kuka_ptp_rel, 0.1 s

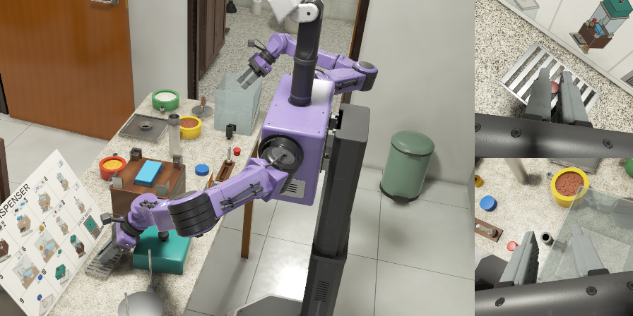R joints 99 139 88 128 97 77 -69, 317 -477 233, 60 37 -71, 52 -85 0, 40. L joints 107 63 40 115 14 66 88, 531 356 38, 58 27 -77, 42 -91 0, 13. Torso joints 817. Base. Camera -56 1389 1206, 16 -80 -57, -97 -23 5

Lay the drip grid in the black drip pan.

R: PTP_REL {A1 -0.04, A2 0.10, A3 0.71, A4 -1.99, A5 -1.20, A6 -0.18, A7 2.33}
L: GRIP(0.0)
